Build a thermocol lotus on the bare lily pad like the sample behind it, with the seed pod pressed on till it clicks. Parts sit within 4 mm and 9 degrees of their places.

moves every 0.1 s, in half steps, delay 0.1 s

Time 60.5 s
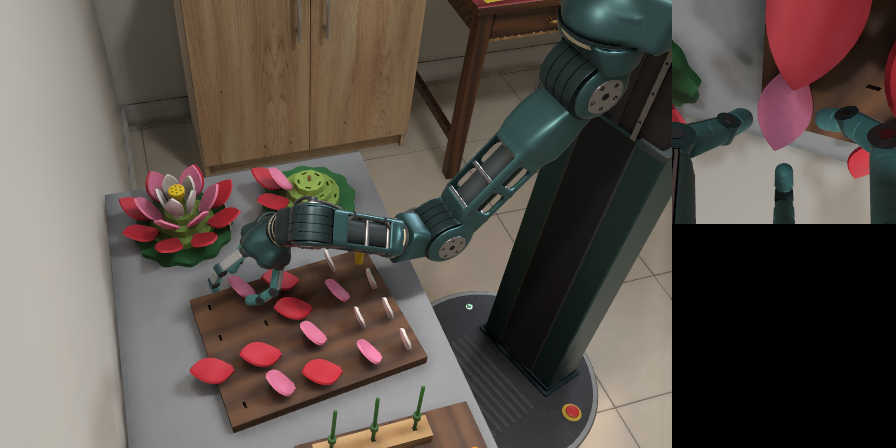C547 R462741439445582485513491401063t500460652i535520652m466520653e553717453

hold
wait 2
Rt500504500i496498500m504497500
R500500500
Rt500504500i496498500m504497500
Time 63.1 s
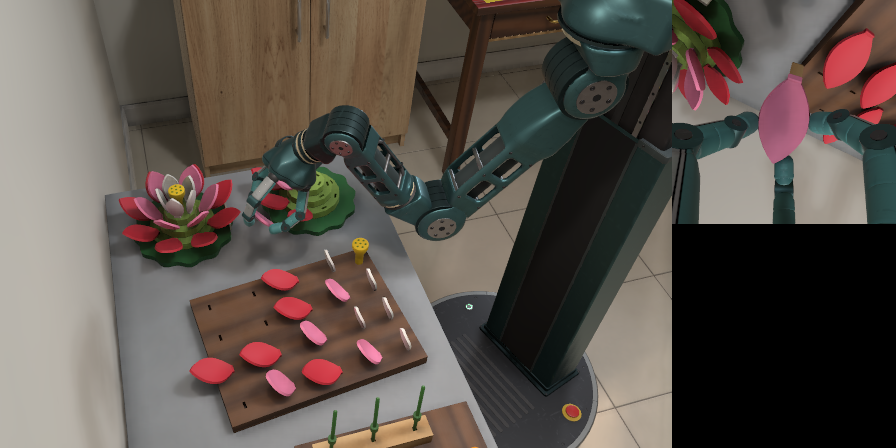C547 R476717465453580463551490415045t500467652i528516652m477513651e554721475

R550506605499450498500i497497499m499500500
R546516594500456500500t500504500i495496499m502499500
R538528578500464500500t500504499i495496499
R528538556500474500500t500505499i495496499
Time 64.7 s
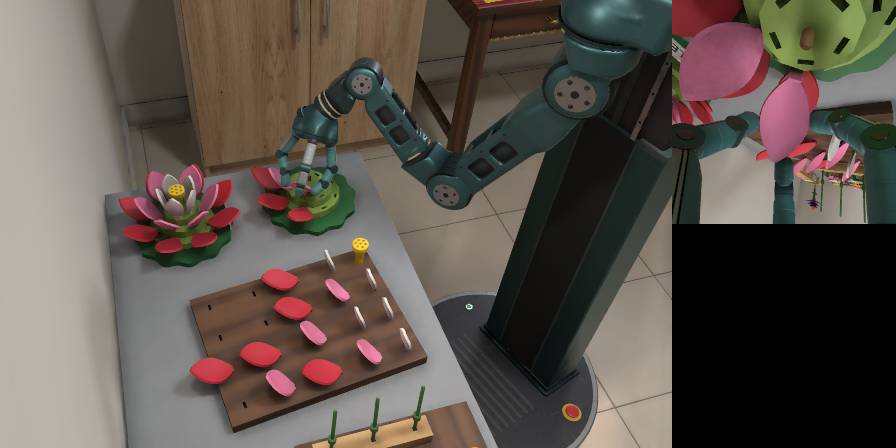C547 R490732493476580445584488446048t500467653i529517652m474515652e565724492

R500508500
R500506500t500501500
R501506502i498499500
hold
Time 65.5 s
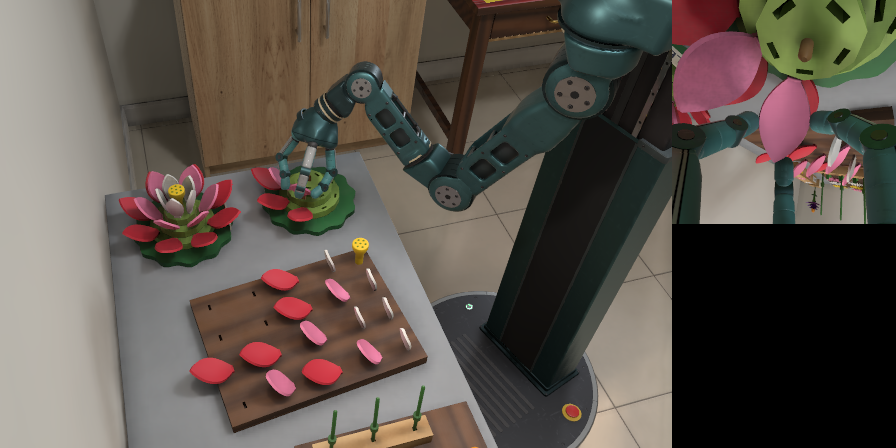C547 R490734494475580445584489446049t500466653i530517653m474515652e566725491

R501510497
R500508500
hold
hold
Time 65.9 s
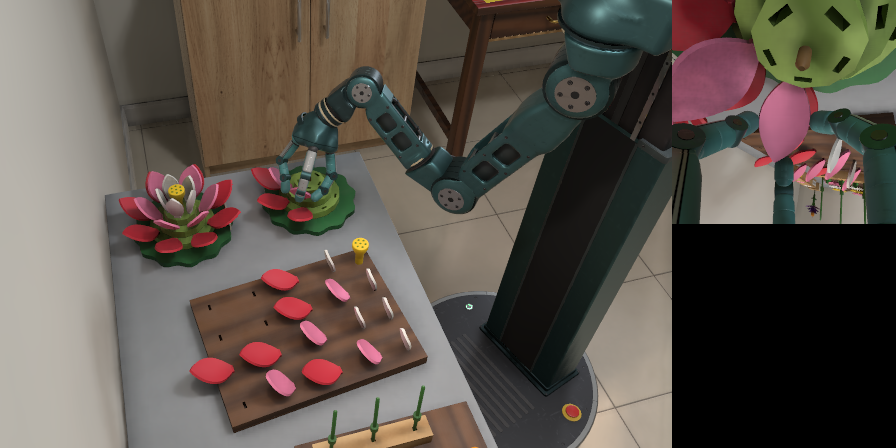C547 R490736493475580446584490446049t500466653i530517653m474515652e567726490

hold
R500502500t500501500i499499500
Rt500501500i500500501
R500498500t500499500i501501500m499501500
R500494500t500498500i502501500m498501500
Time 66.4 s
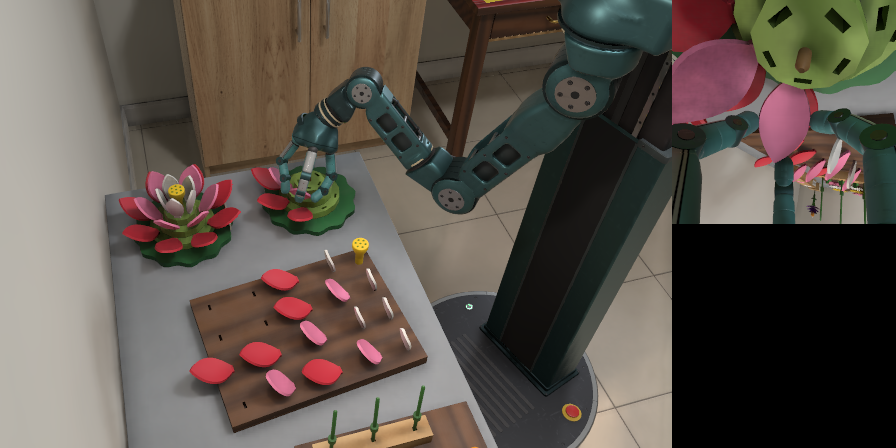C547 R490736493475580446584490446049t500466653i530518653m474515652e567726490

R500484500t500497500i502501499m497502500
R499472498498502501500t500497500i503501500m497502500
R493460487489506498500t500494499i506503499m493504500
R489452476475512496500i504502500m493504500
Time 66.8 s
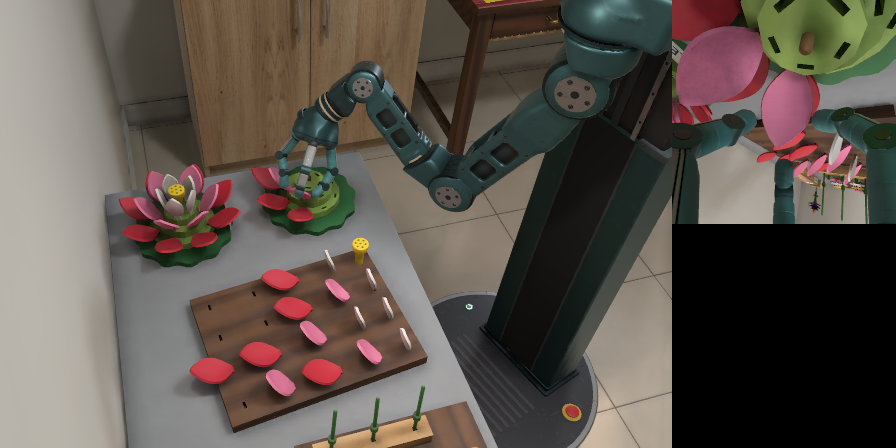C547 R489730492474578443582487445058t500462653i533519653m470517652e564724492

R484456461463520492500
R481466452454526489500t500499500
R476476445449528486500
R476482443446530485500
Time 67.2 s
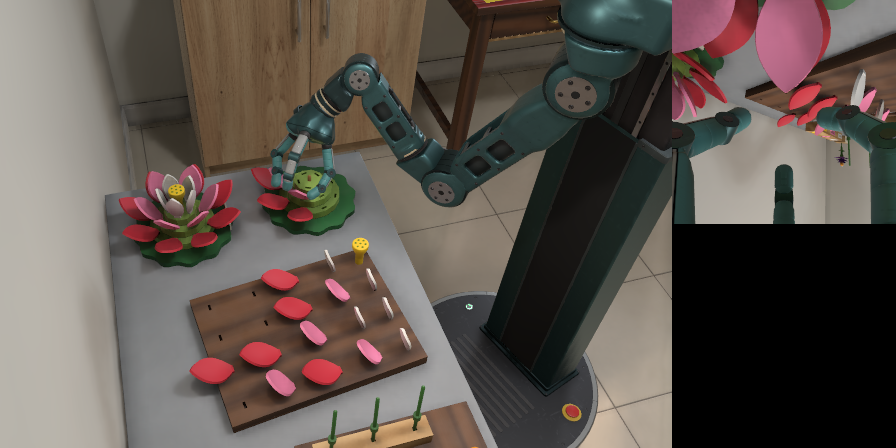C547 R485722482468559426570462439066t500459652i536521653m464521652e562723492

R478486442447532483500
R479488442448532478500
R478492442450530477500
R477494440451530475500
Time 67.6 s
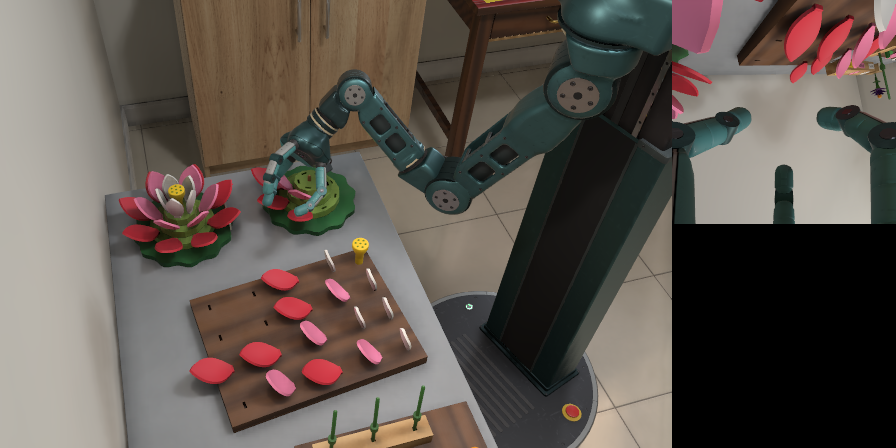C547 R480718469456533417547430447066t500459652i536521653m464521652e564725487

R477496440452532472500
R478496442453532470500
R477496440455532469500
R479498440456532467500
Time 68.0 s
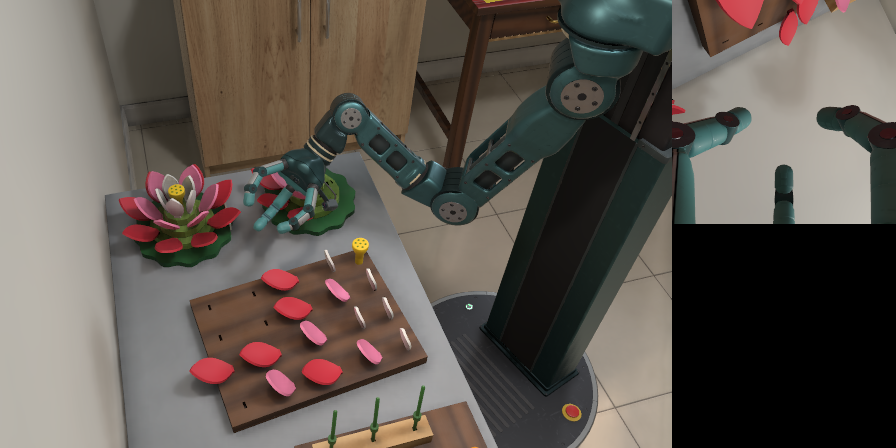C547 R474717455441516421518407468066t500459652i536521653m464521652e565726482

R479500440458534466500
R477500440460534463500
R477500440461532461500
R477500440463532460500
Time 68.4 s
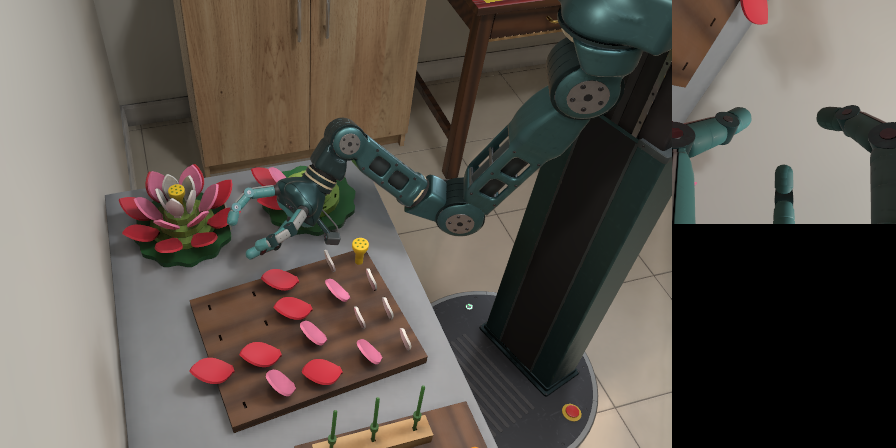C547 R469717442426511433487401498066t500459652i536521653m464521652e565727476

R478500438466534459500
R476502438468534456500
R477504440468532456500
R477504440470532456500
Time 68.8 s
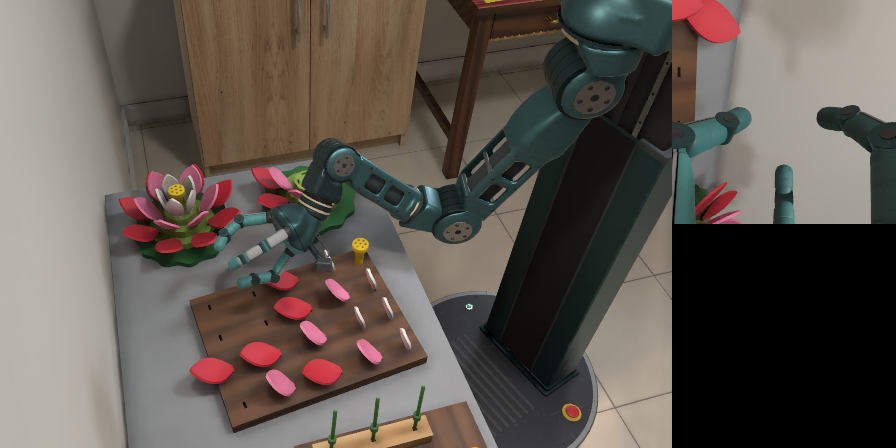C547 R463718429417522449459413529066t500459652i536521653m464521652e560724469

R477504440473534452500
R475506441475534452500
R475508441476532451500
R475510441480532450500
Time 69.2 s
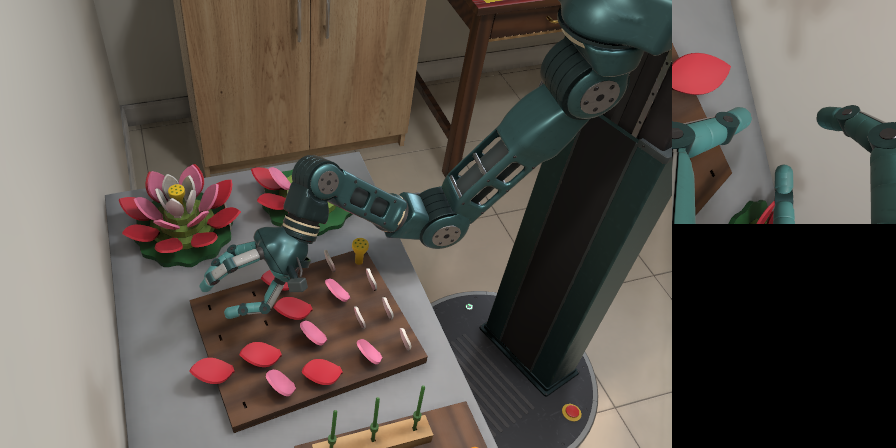C547 R458720416418544464443440556066t500459652i536521653m464521652e550717460

R476510445483532451500
R478512449484530455500
R482516455489526462500
R484518461491522467500
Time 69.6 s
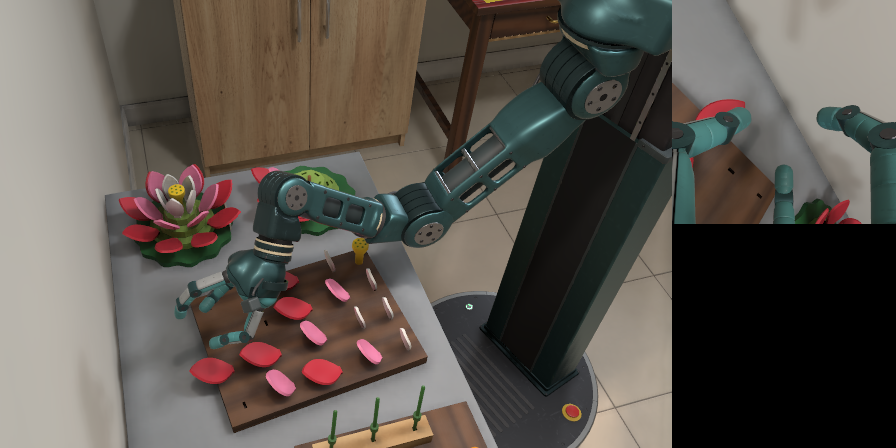C547 R454723405430567476442467575066t500459652i536521653m464521652e540706452

R487520470493518473500
R492522477495512479500
R495520485497508486500
R495516493497504492500
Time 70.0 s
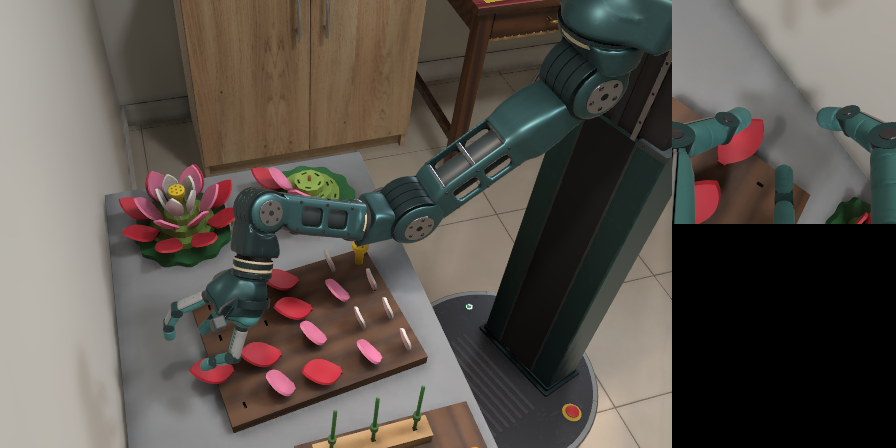C547 R452728399440578480446480582066t500459652i536521653m464521652e536699448

R499510498
R501504502500500500500
hold
hold
R500508500
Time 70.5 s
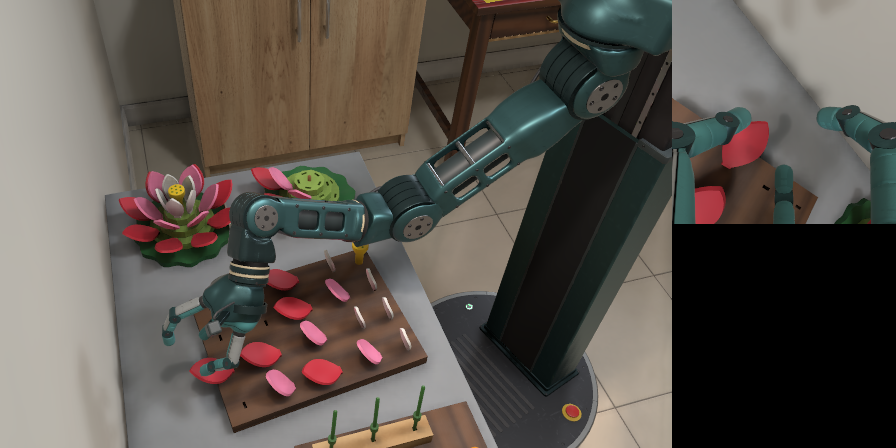C547 R452730399441578480446481582066t500459652i536521653m464521652e535699448

R500522500
R500538500
R501548502
R503546501501500502500
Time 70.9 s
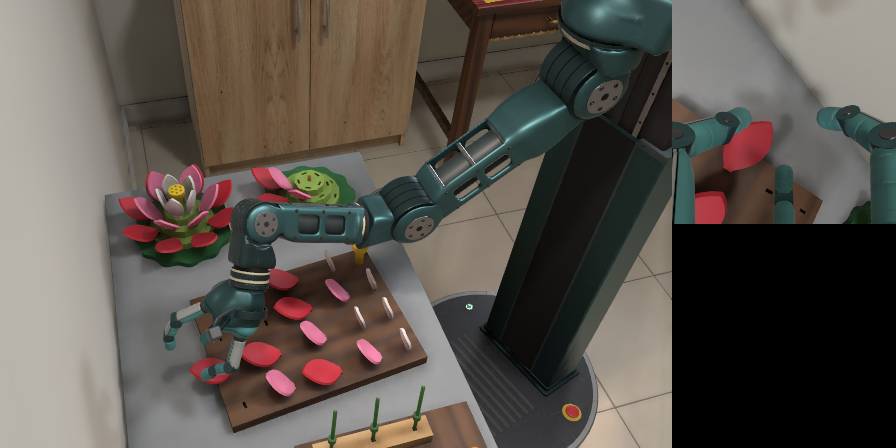C547 R452736399441578480446481582066t500459652i536521653m464521652e537701449

R503540501
R502528499
R500518500
R500510500
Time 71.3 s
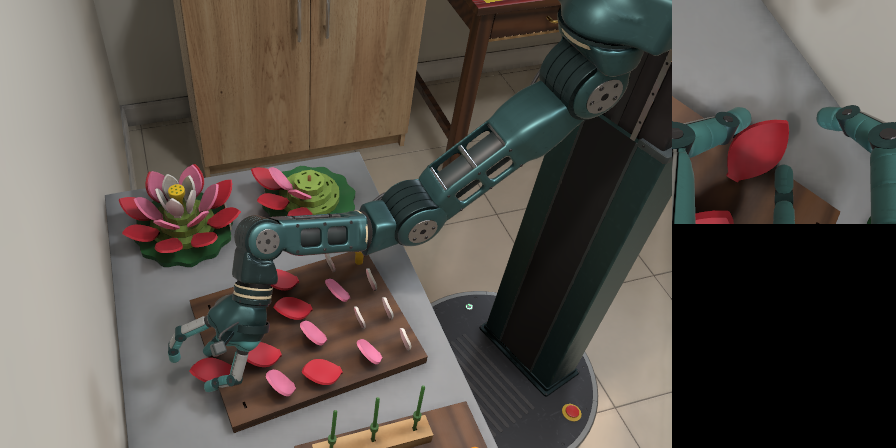C547 R452743399440578480446480582066t500459652i536521653m464521652e538703449

hold
hold
hold
Rt500505500i495497500m504498500
hold
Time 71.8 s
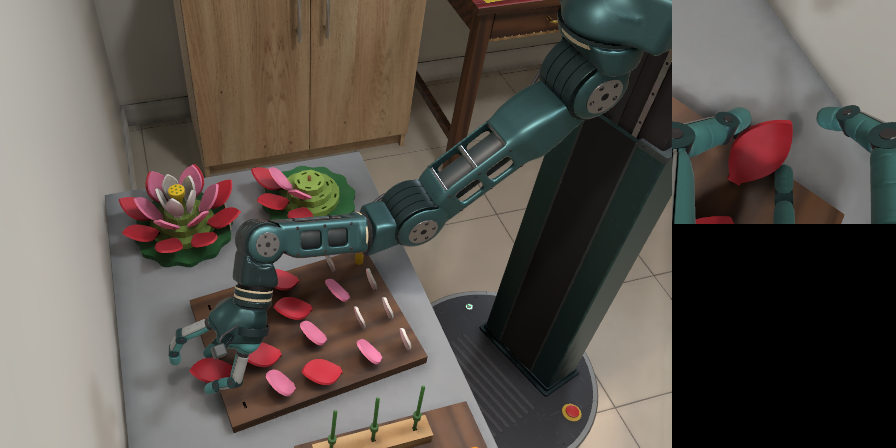C547 R452744399440578480446480582065t500460652i535520653m465520652e538703449

Rt500505500m504498500
Rt500504500i497498500m504498500
Rt500503499i496498499m504498499
Rt500505499i494496498m507496498
R500498500
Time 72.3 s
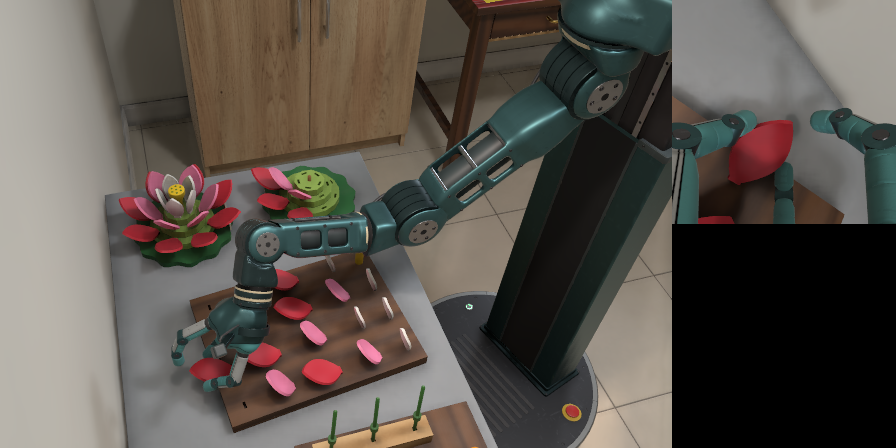C547 R452744399440578480446480582055t500464652i529517652m468519652e538703449

R503494501t500506498i495497498m508496498
R503488501
R503482501t500506499
R500474500
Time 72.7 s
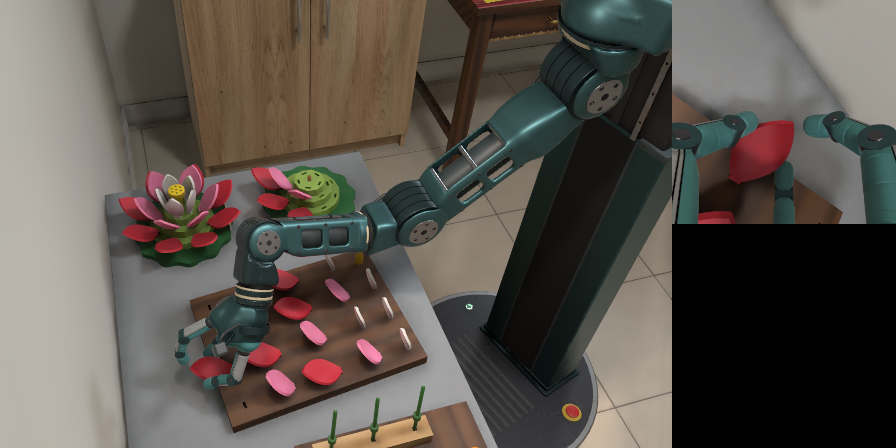C547 R452742400440578480446480582048t500466652i524514650m469518652e538703449

R500466500
R501458504500502500500
R503450514502504499500t500504499i500500501m506497499
R506444534500510500500t500503499i501501501m505498499
